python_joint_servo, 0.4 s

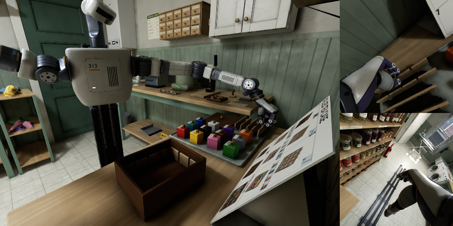R joints 146 65 -117 115 -97 114 -79, 445 -392 355, 0 0 -100, 42 -91 0, 96, tips 15 -12 123, 21 106 124, 4 106 125, -13 107 122, -28 104 102. L joints 74 75 -86 58 95 -41 -4, 568 675 48, 0 0 -100, -97 -26 0, 1, tips 15 -38 124, 23 -54 125, 6 -54 125, -10 -40 62, -21 -39 56. Torso joints 660. Base. Camera 970 -127 376, -82 48 -32, 51 86 -1
right.servo_j([2.543, 1.127, -2.040, 2.009, -1.687, 1.996, -1.372])
right.gripper.move(0.096)
right.move_thumb(0.015, -0.012, 0.123)
right.move_index(0.021, 0.106, 0.124)
right.move_middle(0.004, 0.106, 0.125)
right.move_ring(-0.013, 0.107, 0.122)
right.move_little(-0.028, 0.104, 0.102)
left.servo_j([1.284, 1.314, -1.504, 1.016, 1.663, -0.714, -0.070])
left.gripper.move(0.001)
left.move_thumb(0.015, -0.038, 0.124)
left.move_index(0.023, -0.054, 0.125)
left.move_middle(0.006, -0.054, 0.125)
left.move_ring(-0.010, -0.040, 0.062)
left.move_little(-0.021, -0.039, 0.056)
torso.move(0.660)
base.move(0.000, 0.000, 0.000)

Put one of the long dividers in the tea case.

left.servo_j([1.488, 1.369, -1.501, 1.147, 1.525, -0.911, 0.058])
left.gripper.move(0.000)
left.move_thumb(0.015, -0.045, 0.122)
left.move_index(0.023, -0.051, 0.124)
left.move_middle(0.006, -0.052, 0.124)
left.move_ring(-0.010, -0.041, 0.058)
left.move_little(-0.021, -0.041, 0.053)
